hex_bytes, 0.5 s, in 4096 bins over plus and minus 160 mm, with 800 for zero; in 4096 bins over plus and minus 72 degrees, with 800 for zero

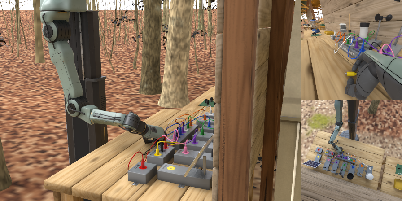R 12 622 1671, -2 82 57, 99 -8 15, 13, tips 22 34 129, 23 79 131, 8 53 89, -14 48 80. Base. Camera 625, 0 23 97, 100 2 0

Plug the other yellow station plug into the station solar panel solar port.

805813807800800800F897FF83C800811788801800800800800800800800800800
